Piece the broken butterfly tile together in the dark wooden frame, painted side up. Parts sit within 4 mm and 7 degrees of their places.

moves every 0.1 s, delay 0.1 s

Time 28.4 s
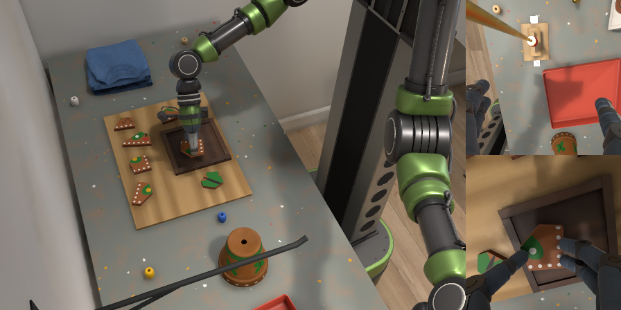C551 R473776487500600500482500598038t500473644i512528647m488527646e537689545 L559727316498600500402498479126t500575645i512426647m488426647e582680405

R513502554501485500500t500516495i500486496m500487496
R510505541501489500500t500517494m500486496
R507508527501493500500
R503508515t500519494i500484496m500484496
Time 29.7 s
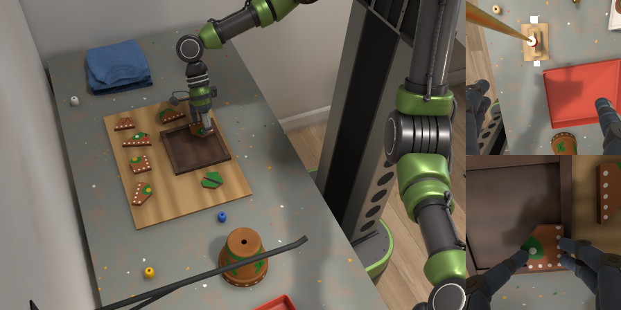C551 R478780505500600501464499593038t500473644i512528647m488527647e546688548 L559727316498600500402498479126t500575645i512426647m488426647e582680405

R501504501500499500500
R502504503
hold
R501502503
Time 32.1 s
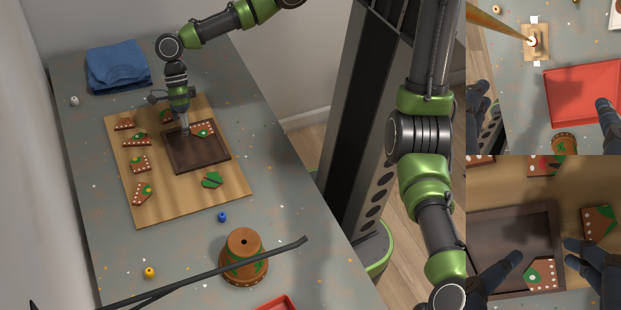C551 R460777503500600501473499596051t500466645i512533647m488534646e535689544 L559727316498600500402498479126t500575645i512426647m488426647e582680405

R430497492500512500500
R442497494500510500500
R456496495500507500500
R473497497500505500500
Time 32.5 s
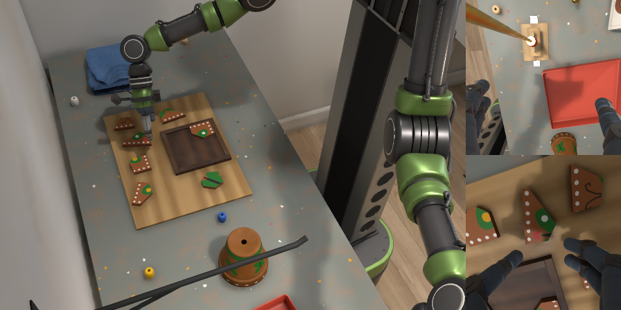C551 R438777500501600501486499599051t500465645i512533647m488534646e514687538 L559727316498600500402498479126t500575645i512426647m488426647e583680405

R486498499 L501499501
hold
hold
hold
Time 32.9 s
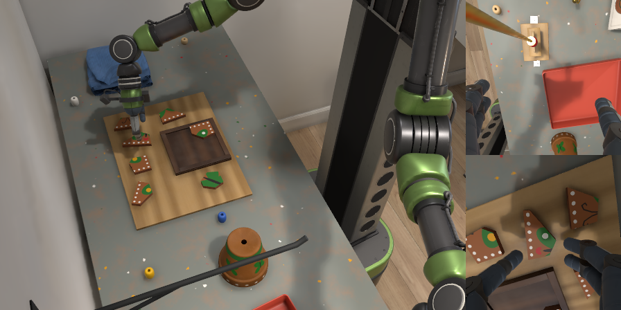C551 R433776500501600501489499599051t500465645i512533647m488534646e507685536 L559727316498600500402498479126t500575645i512426647m488426647e583680405

R501506499499500501500t500504500i500496500m500496500
R502512498t500505500i500495500m500495500
R502517498499499501500t500505500
R501517499t500505500i500495500m500495500
R500514500i500498500m500498500
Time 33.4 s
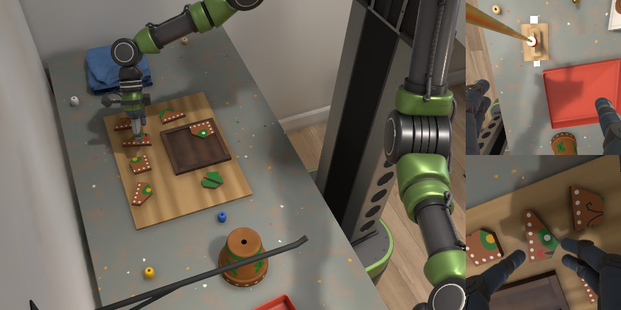C551 R433779499500600501489499599043t500469646i512529647m488530647e506684536 L559727316498600500402498479126t500575645i512426647m488426647e583680405

R500511501t500510497i500492498m500493498
R501507501t500503500i500498500m500498500
R501504501t500507498i500494499m500494499
R500502501t500502501i500497501m500497501
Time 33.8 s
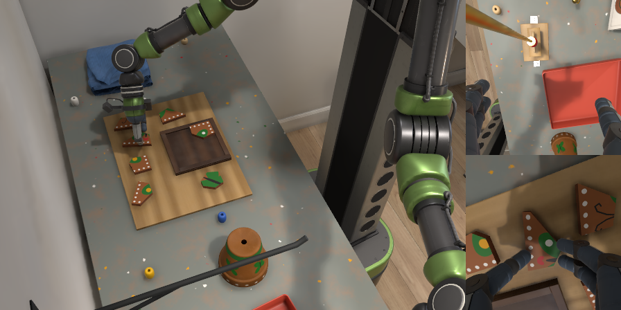C551 R433784499500600500488500599030t500477644i512524646m488525646e503683535 L559727316498600500402498479126t500575645i512426647m488426647e583680405

Rt500503501m500497501
Rt500498501i500501500m500501500
Rt500505498i500495498m500495498
Rt500513494i500489496m500489496
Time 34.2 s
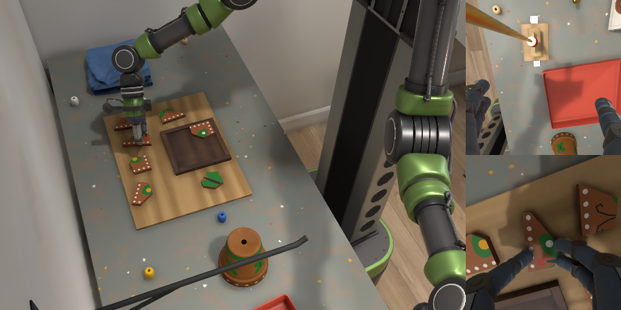C551 R433784499500600500488500599027t500478645i512523647m488523647e503683535 L559727316498600500402498479126t500575645i512426647m488426647e583680405

Rt500520492i500483495m500483495
R501500501
R501499501
R501498501
R501497501i500483494
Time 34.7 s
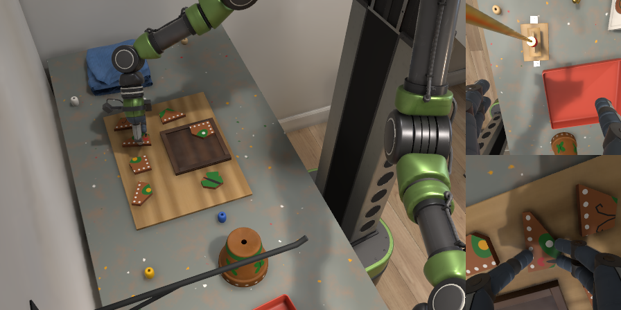C551 R433784499500600500488500599027t500479644i512522647m488523646e503683535 L559727316498600500402498479126t500575645i512426647m488426647e583680405

R501495501
R501493501
R500490501
R502487501500499500500
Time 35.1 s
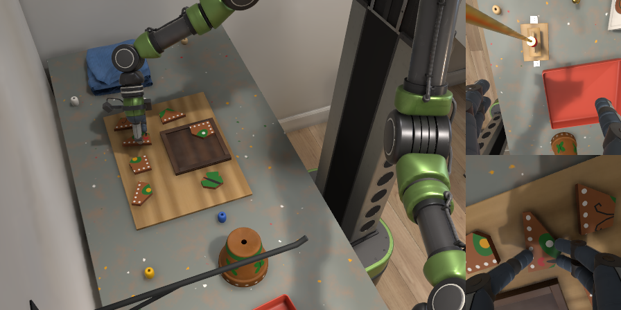C551 R433783499500600500488500599027t500479644i512522647m488523647e504684535 L559727316498600500402498479126t500575645i512426647m488426647e583680405

R507484501500493500500
R516483500500485500500
R527485498500472500500
R538490497500461500500
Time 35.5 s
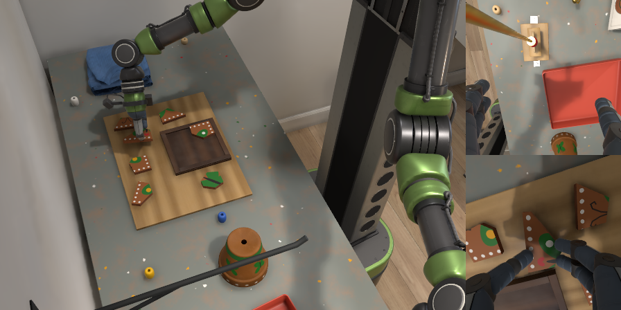C551 R435778499500600500482500598027t500479644i512522647m488523647e507685536 L559727316498600500402498479126t500575645i512426647m488426647e583680405

R545495496500454500500
R547498496500451500500
R547499496500450500500
R548499496500450499500
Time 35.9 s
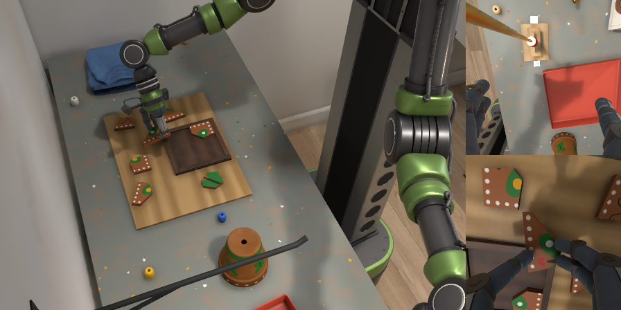C551 R448776497499600500439499580027t500479644i512522647m488523647e514686537 L559727316498600500402498479126t500575645i512426647m488426647e583680405

R548500496500450499500
R548500496500450499500
R548500496501450500500
R547499496501451500500
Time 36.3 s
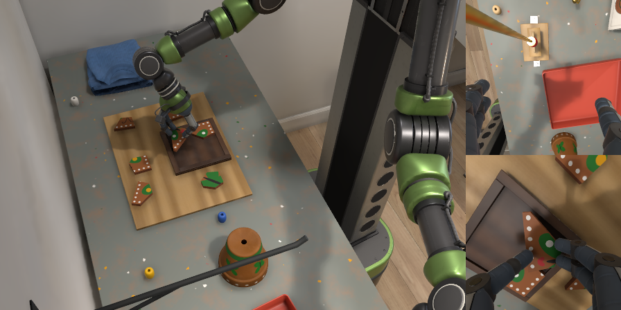C551 R463776495499600500406499534027t500479644i512522647m488523647e520688537 L559727316498600500402498479126t500575645i512426647m488426647e583680405

R545500497501453500500
R541500497500458500500
R532502498500467500500
R523503499500476499500
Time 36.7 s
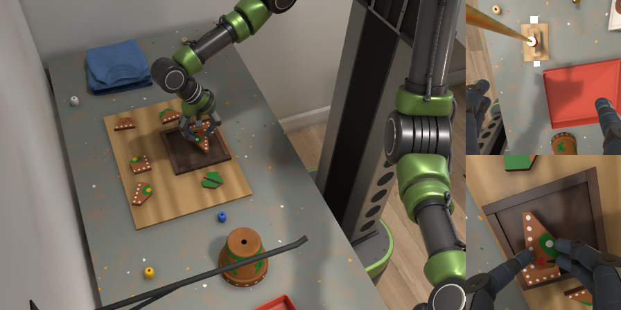C551 R478776493498600500402498481027t500479644i512522647m488523647e527688538 L559727316498600500402498479126t500575645i512426647m488426647e583680405

R513505500500486499500
R506506501
R502505501
hold
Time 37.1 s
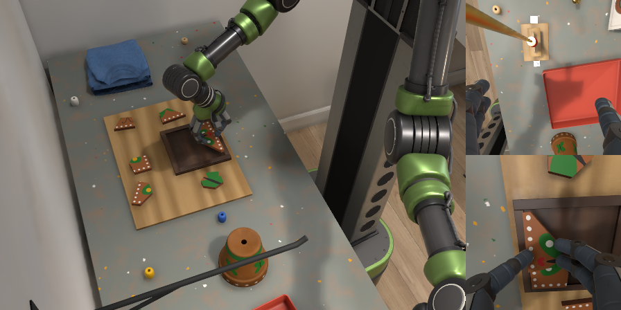C551 R484777493499600500408499460027t500479644i512522647m488523647e529689539 L559727316498600500402498479126t500575645i512426647m488426647e582680405

hold
hold
R500501501
R501503500500501500500
R501504500
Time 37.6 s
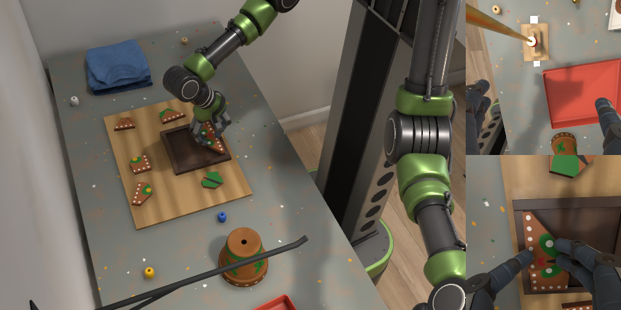C551 R484778493499600500408499460027t500479644i512522647m488523647e528689539 L559727316498600500402498479126t500575645i512426647m488426647e582680405

R501504500
R499503501
R499503502
hold
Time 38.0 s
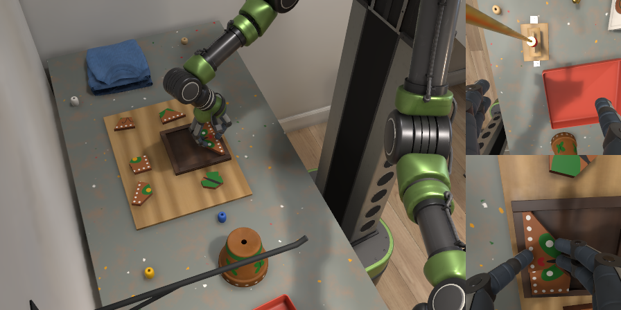C551 R484780493499600500408499461027t500479644i512522647m488523647e527688538 L559728316498600500402498479126t500575645i512426647m488426647e582680405

hold
R500501502
R500503502
R501504501
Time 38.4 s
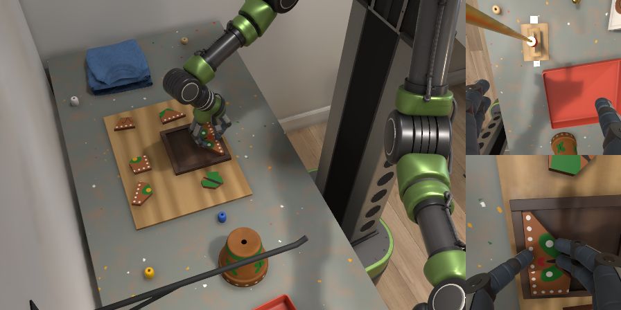C551 R484780493499600500408499461027t500479644i512522647m488523647e527688538 L559727316498600500402498479126t500575645i512426647m488426647e582680405

R502504501
hold
hold
hold
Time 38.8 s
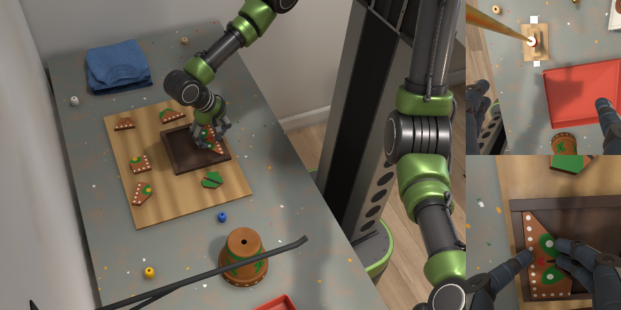C551 R484782493499600500408499461027t500479644i512522647m488523647e527688538 L559728316498600500402498479126t500575645i512426647m488426647e582680405

hold
R501500502
hold
Rt500514495i500488496m500488496
Rt500502500i500497499m500497499
Rt500494501i500504500m500503500
Rt500493501i500505500m500505500
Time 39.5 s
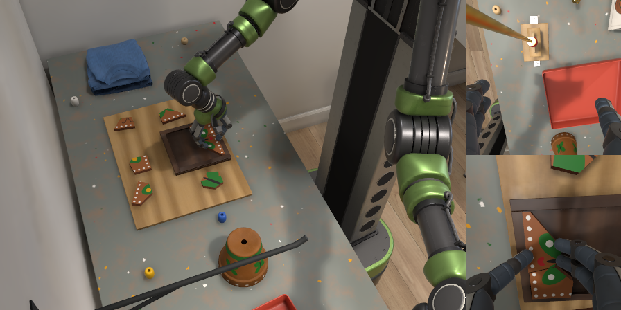C551 R484782493499600500408499461027t500478644i512522647m488523647e527688538 L559728316498600500402498479126t500575645i512426647m488426647e582680405

Rt500492501i500506500
Rt500494501i500503500m500503500
Rt500498500
Rt500501500
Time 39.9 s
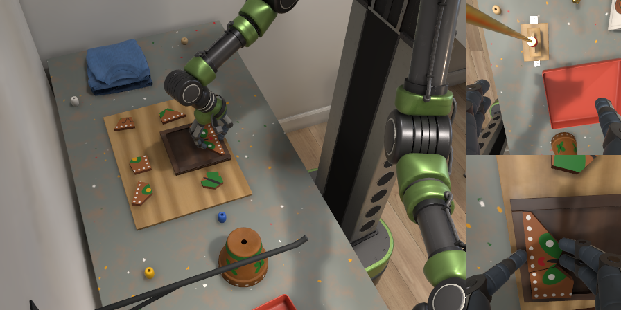C551 R485782493499600500408499461040t500470646i512527647m488527647e527688538 L559727316498600500402498479126t500575645i512426647m488426647e582680405

R501497501
R500494502499498501500t500496500i500505500m500505500
R496489506498492503500t500491500i500509500m500509500
R489485512498483506500
R480486521499470505500
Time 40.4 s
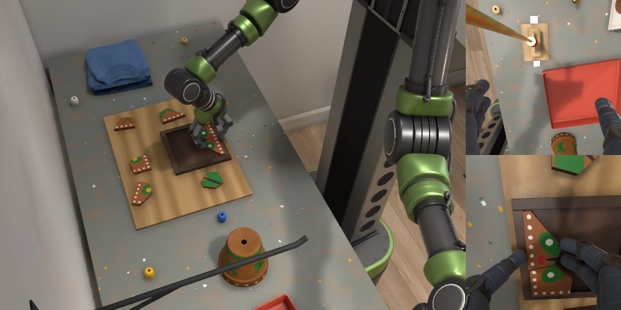C551 R484780493498600499409498459045t500468645i512531647m488531647e528689539 L559728316498600500402498479126t500575645i512426647m488426647e582680405

R472489527501459504500
R467494531503451500500
R465498533504447498500
R464501535505446497500
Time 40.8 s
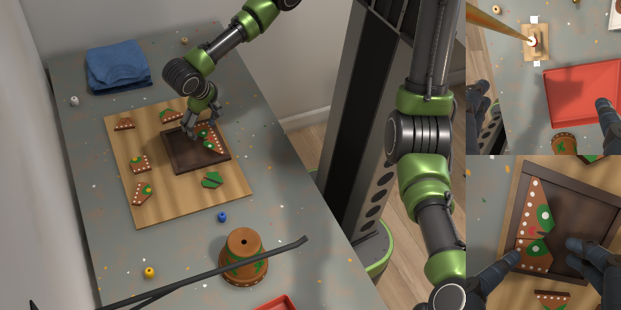C551 R476776501494600496432493427056t500463645i512536647m488536647e530689541 L559727316498600500402498479126t500575645i512426647m488426647e582680405

R463501535504446498500
R463500535504446499500
R464500535503446500500
R466498533502449501500
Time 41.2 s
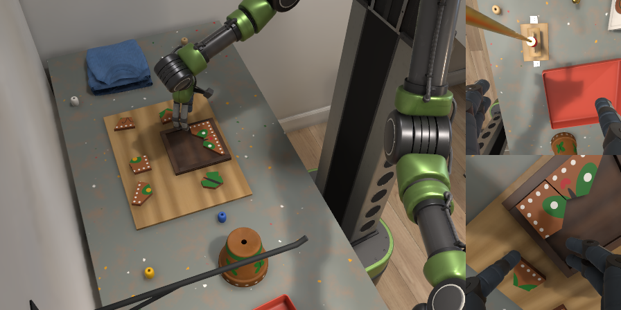C551 R464777511499600498486498401056t500463645i512536647m488536647e529689540 L559728315498600500402498479126t500575645i512426647m488426647e582680405

R469497530501454501500
R476497524501463501500
R483498518501473501500
R490498510
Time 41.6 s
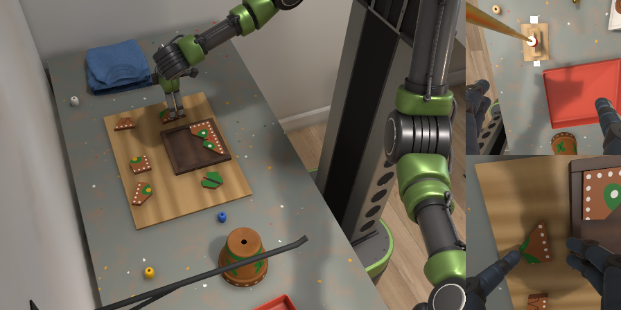C551 R454776521501600499538499407056t500463645i512536647m488536647e532689543 L559727316498600500402498479126t500575645i512426647m488426647e583680405

R496499506500493501500
hold
hold
R500500501
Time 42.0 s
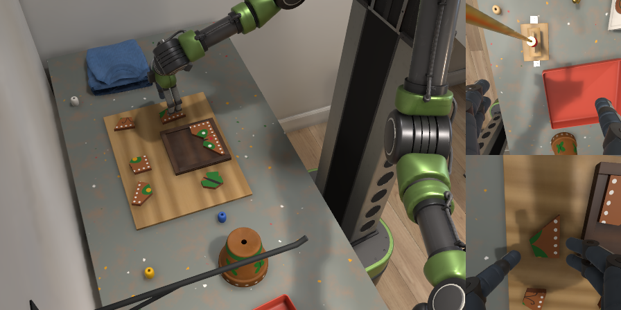C551 R452776524500600500550500413056t500463645i512536647m488536647e533689543 L559728316498600500402498479126t500575645i512426647m488426647e582680405

hold
hold
hold
R500500500
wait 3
R501507499t500504500i500496500m500496500
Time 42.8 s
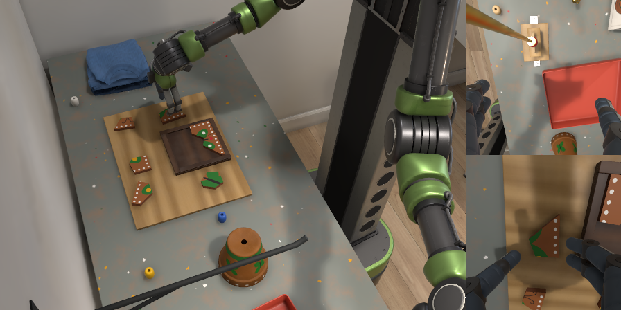C551 R452776523500600500550500413056t500463645i512536647m488536647e533689543 L559727316498600500402498479126t500575645i512426647m488426647e582680405

R501514497t500505500i500495500m500495500
R501519497t500505500i500495500
R501518499t500505500i500495500m500495500
R500514500i500498500m500498500
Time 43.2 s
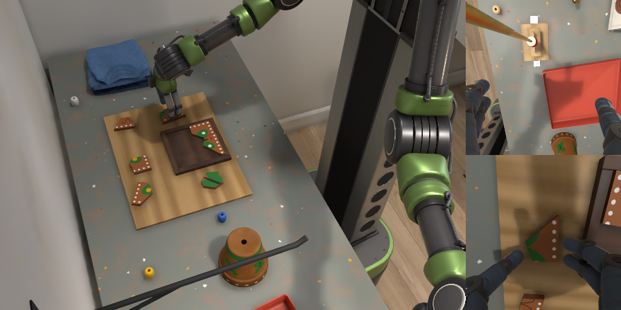C551 R452780522500600500550500413047t500467645i512532647m488532647e532689542 L559727316498600500402498479126t500575645i512426647m488426647e582680405

R501511501t500510498i500492499m500492499
R501507501500499500500t500504499i500497499m500497499
R501505501t500509498i500492499m500492499
Rt500503501i500496500m500496500
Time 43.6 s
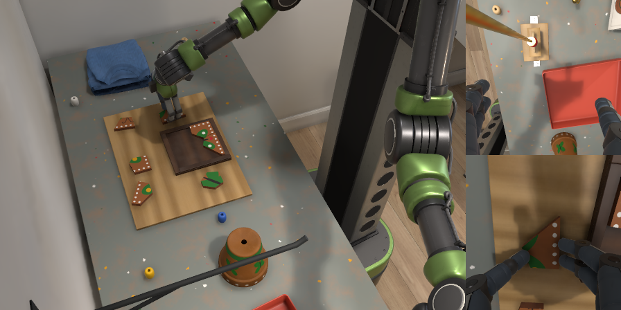C551 R452784522500600500550500414035t500474644i512526646m488526646e530689542 L559727316498600500402498479126t500575645i512426647m488426647e582680405

Rm500497501
Rt500497501i500496501m500497501
Rm500496500
Ri500496500m500495500
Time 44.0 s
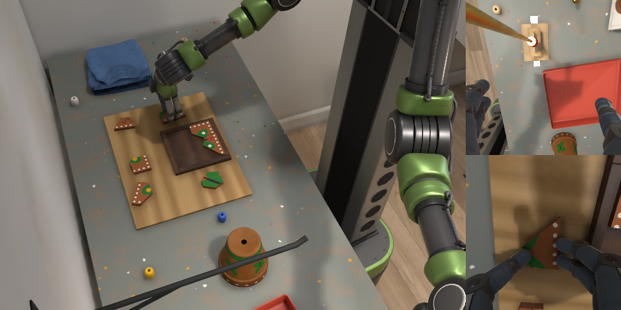C551 R452784522500600500551500414031t500475645i512523646m488522647e530689541 L559728316498600500402498479126t500575645i512426647m488426647e582680405

R500502502i500495500m500495500
Ri500495500m500495500
Ri500495500m500501500
Ri500495500m500501500
Rt500502500i500498500m500498500
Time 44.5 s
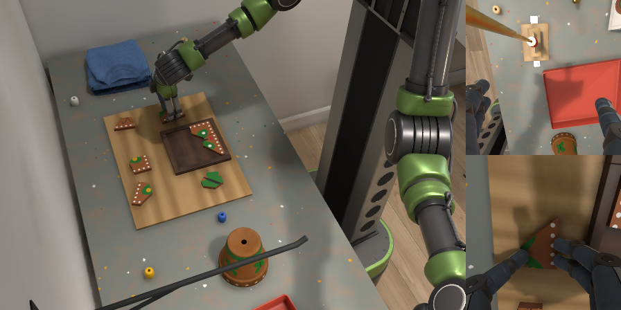C551 R452784522500600499551499414031t500472645i512521647m488520647e530689541 L559728316498600500402498479126t500575645i512426647m488426647e582680405

Rt500510497i500492497m500491497
Rt500517494i500486495m500485495
Rt500522492i500482493m500482493
Ri500482494
hold
R500500502
hold
R500498502
R501496502
R501494502t500519494i500484495m500484495
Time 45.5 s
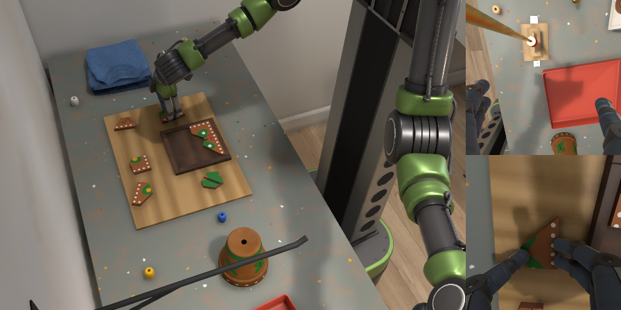C551 R452783522500600499551499414030t500473645i512521647m488520647e530689541 L559728316498600500402498479126t500575645i512426647m488426647e582680405

R501491501t500515496i500487496m500487496
R502488499
R507484491500501500500
R515483480500502500500
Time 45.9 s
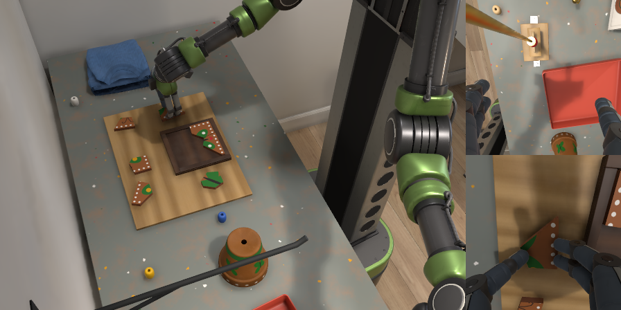C551 R452780522500600500551500414030t500473645i512521647m488520647e532689542 L559727316498600500402498479126t500575645i512426647m488426647e582680405

R526485463500504500500
R537490448499504500500
R544494439499505499500t500517495i500485495m500486495
R547497436499505499500t500519493i500484494m500484494
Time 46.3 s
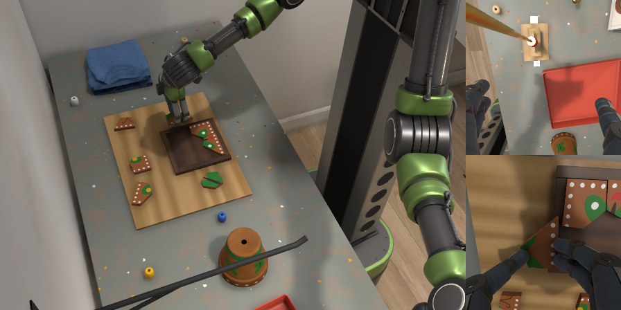C551 R460776510499600500547500412030t500473645i512521647m488520647e533689543 L559727316498600500402498479126t500575645i512426647m488426647e582680405

R545499438500505499500t500522492i500482493m500482493
R541500444500505499500
R532502456
R523504469499503499500
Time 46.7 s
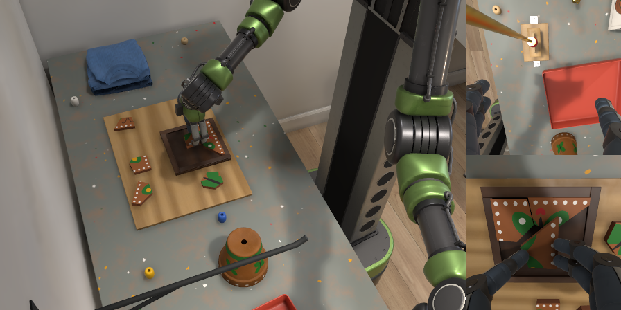C551 R474776490500600500542501409030t500473645i512521647m488520647e530689539 L559728315498600500402498479126t500575645i512426647m488426647e582680405

R513506483
R506506492t500519493i500484494m500484494
Rt500515496i500487496m500487496
hold
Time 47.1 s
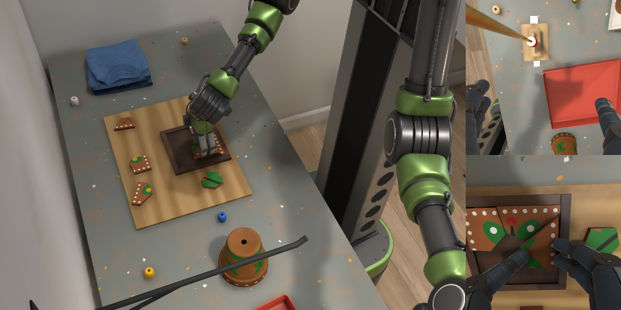C551 R479778483500600500541500409030t500473645i512521647m488520647e528688535 L559727316498600500402498479126t500575645i512426647m488426647e582680405

hold
Rm500487495
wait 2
R501501500
R501502499
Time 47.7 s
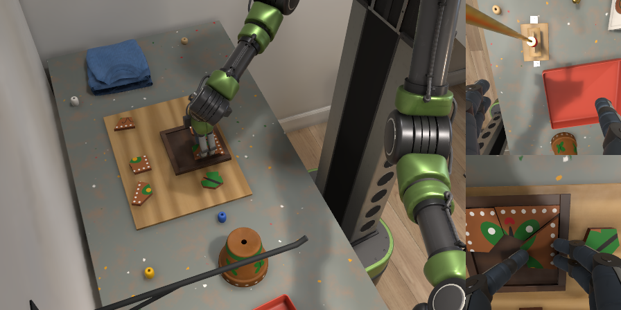C551 R479778483500600500541499409030t500473645i512521647m488519647e528688535 L559728316498600500402498479126t500575645i512426647m488426647e582680405

R502504499
R501505499
R501505500
R501505501
